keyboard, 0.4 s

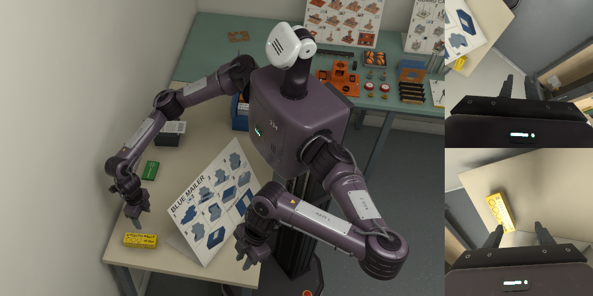R -302 1449 896, 10 99 -4, 31 1 95, 68. L 61 1196 592, -21 97 -12, 50 0 -86, 24. Base. Camera 2382, 0 76 65, 100 0 0

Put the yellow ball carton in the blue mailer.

R> a12 f3 s43 i1 q11 L> d1 s1
